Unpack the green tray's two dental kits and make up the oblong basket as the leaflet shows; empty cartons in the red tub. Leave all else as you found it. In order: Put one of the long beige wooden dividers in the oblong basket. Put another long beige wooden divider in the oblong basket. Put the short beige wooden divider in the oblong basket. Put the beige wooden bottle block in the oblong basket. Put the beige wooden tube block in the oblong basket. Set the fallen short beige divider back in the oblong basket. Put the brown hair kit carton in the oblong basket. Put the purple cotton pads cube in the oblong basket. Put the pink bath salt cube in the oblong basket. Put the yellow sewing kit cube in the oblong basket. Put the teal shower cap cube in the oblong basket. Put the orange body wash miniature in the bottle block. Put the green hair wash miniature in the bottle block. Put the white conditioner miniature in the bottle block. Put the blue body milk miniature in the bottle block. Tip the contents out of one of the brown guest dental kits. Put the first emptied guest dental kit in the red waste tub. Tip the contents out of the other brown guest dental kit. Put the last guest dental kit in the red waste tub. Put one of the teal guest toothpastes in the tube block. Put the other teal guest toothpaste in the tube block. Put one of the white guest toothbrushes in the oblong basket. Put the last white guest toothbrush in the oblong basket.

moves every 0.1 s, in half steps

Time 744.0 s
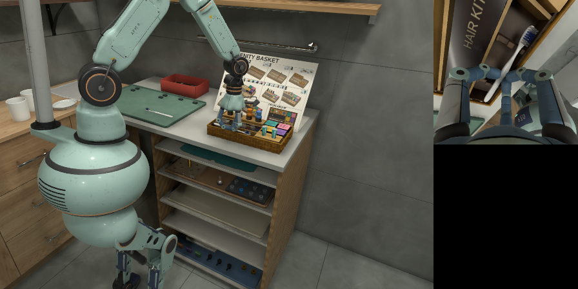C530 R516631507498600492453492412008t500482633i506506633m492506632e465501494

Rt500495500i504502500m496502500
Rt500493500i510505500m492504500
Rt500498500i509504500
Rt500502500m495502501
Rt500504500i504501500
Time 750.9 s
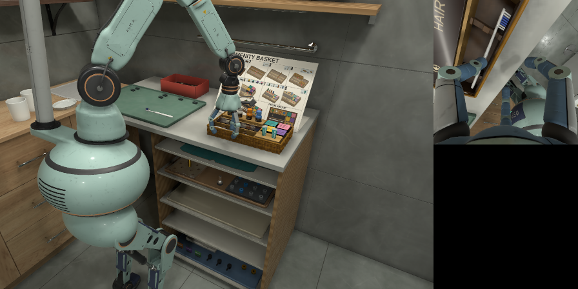C530 R512627498498600492453492412074t500455647i539522647m461523647e461497489

R500502500
R502502502
hold
R502502502
R502502502
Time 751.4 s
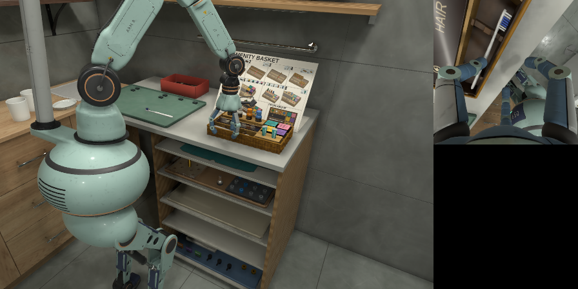C530 R512628499498600492453492412074t500455647i539522647m461523647e462497489

R501502504
hold
R502500502
R502502502
R502502502
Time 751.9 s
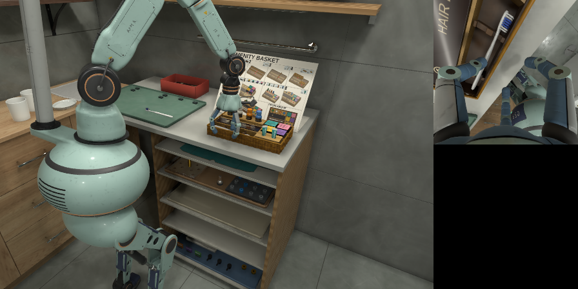C530 R513628499498600492453492412074t500455647i539522647m461523647e462497490

R502500502
hold
R500502502
hold
hold
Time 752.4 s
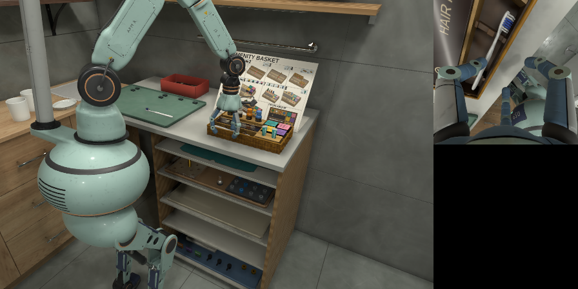C530 R513628500498600492453492412074t500455647i539522647m461523647e462498490

Rt500499500
hold
hold
hold
hold
hold
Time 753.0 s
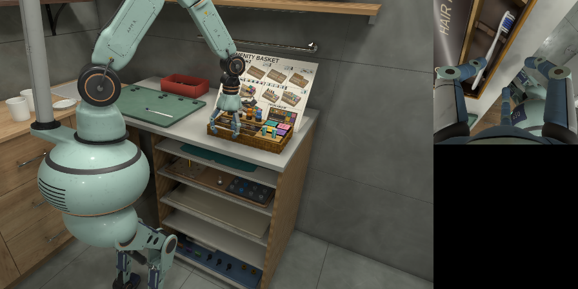C530 R513628500498600492453492412075t500454647i539522647m461523647e462498490

R502502502
R503502505
R503504505
R501504504t500501500
R501504504
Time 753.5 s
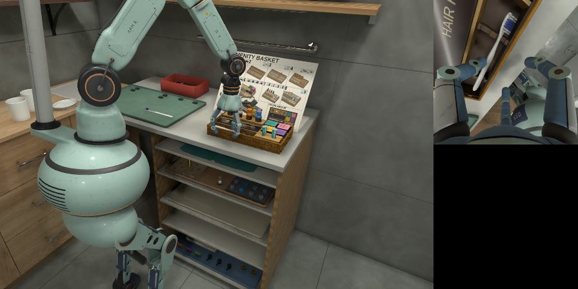C530 R513629501498600492453492412075t500455647i539522647m461523647e463498491

hold
R502504502
R500504500
R500504498
hold
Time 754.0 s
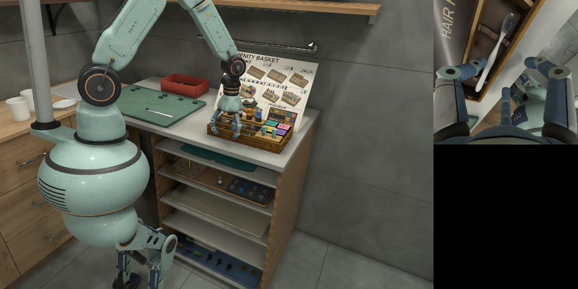C530 R513630501498600492453492412074t500455647i539522647m461523647e464499491

R500502500
hold
hold
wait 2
R496484501500496500500t500507494i490494488m510494488
R489470508500488502500t500511489i490494487
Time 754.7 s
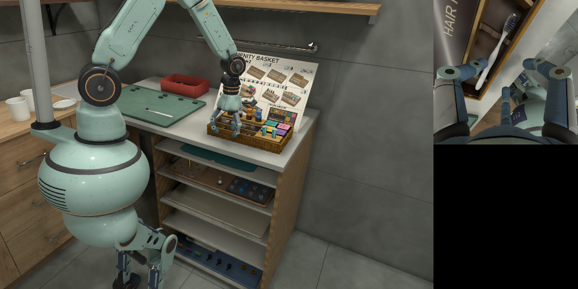C530 R513628501498600492455492411061t500460643i533519641m467519641e463498491

R470470524502466502500t500512487i490494488m510494488
R449478541503444505500t500510492i491495495m509495495
R431486555503424507500i496498498m503498498
R422494561503414507500t500504499i496498499m505497499
R417500567505408507500t500503500i498499500
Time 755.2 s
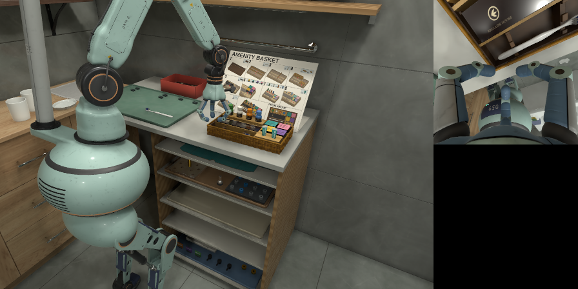C530 R496623515498600493518493402038t500473633i523513632m477514633e451493493

R417502567505408507500t500494503i497498499m504498499
R417502567505408507500t500501500i499499500m501499500
R415504566505406507500t500503498
R415504566505408505500t500505498
R415506566505408505500
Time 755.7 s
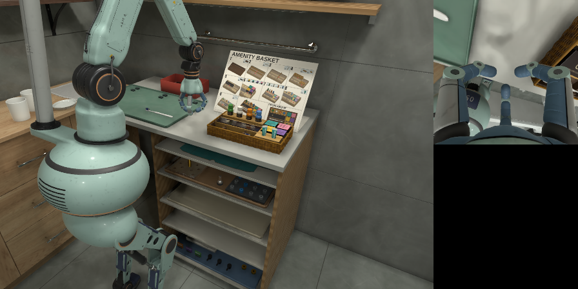C530 R473624533500600495587498451034t500475633i522512632m479512633e441490499

R415508568505406505500
R417512567503406505500
R415512566503406505500
R417510567503408505500
R420510565503410505500
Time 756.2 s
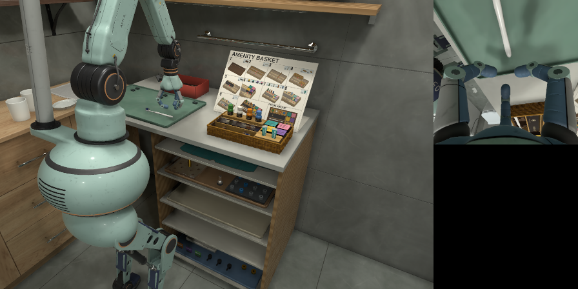C530 R450627551500600497593501538034t500475633i522512632m479512633e433492507

R422510563503414505500
R431510557504422503500
R438508549504430503500
R452506539504448503500
R466504527502464502500
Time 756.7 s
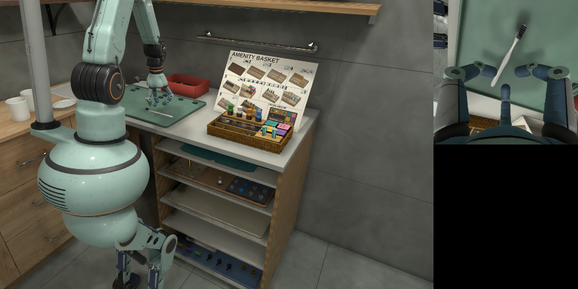C530 R434629564500600499552501585034t500475633i522512632m479512633e427495515

R484502514502480502500
R495502503
hold
hold
hold
R498520498500502500500
